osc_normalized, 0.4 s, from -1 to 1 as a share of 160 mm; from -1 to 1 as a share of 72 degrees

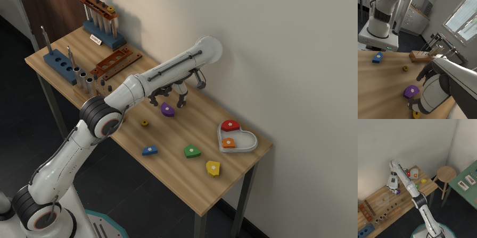R 611 169 853, -2 1 -100, -83 56 2, 44, tips 21 22 177, 22 112 178, 9 62 106, -14 57 94, -31 56 84. Base. Camera 180 -700 1968, 30 55 -78, 87 -49 -1

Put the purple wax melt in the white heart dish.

[-0.002, -0.006, -0.099, 0.000, 0.000, 0.000, 0.47, 0.000, 0.044, 0.000, 0.000, -0.029, 0.000, 0.000, 0.000, 0.000, 0.000, 0.000, 0.000, 0.000, 0.000, 0.000, 0.000, 0.000, 0.000]
